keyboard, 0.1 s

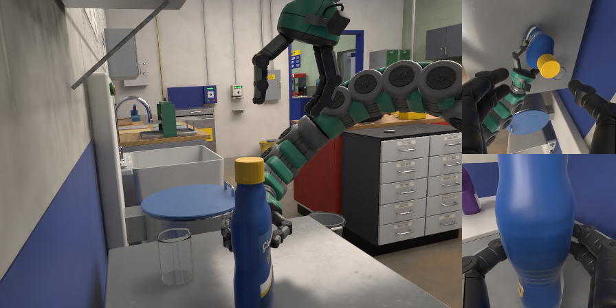R 25 263 573, -19 14 -97, -98 0 19, 56, tips 0 -37 145, 12 37 147, -12 35 146. L 87 22 541, -29 95 12, -93 -25 -26, 74, tips 0 46 146, 12 -45 147, -12 -45 147. Camera 384, -1 18 98, 100 5 0

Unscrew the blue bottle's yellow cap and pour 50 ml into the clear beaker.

R> d1 r6 x15
